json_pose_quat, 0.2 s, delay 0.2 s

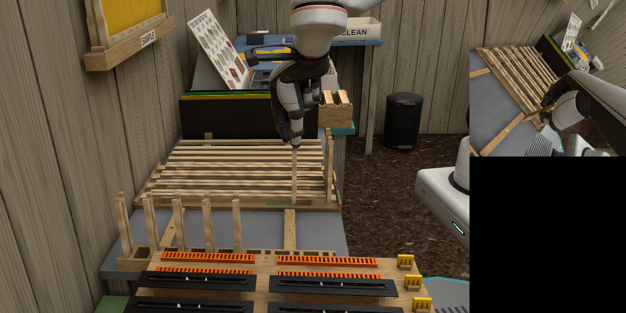R 535 29 196, -9 0 -100, 12 -99 -1, 15, tips 23 48 176, 33 78 176, 9 90 179, -14 60 80, -31 59 72. Base. Camera 703 847 537, -5 -91 -42, -100 8 -5
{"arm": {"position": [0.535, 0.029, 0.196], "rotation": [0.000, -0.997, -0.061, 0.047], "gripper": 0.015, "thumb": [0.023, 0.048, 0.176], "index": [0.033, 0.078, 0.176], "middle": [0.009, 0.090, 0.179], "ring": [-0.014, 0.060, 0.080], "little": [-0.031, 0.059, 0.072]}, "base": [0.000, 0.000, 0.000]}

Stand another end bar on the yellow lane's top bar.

{"arm": {"position": [0.489, -0.061, 0.197], "rotation": [0.000, -0.997, -0.061, 0.048], "gripper": 0.000, "thumb": [0.021, 0.059, 0.172], "middle": [0.009, 0.078, 0.174], "ring": [-0.015, 0.061, 0.079]}}
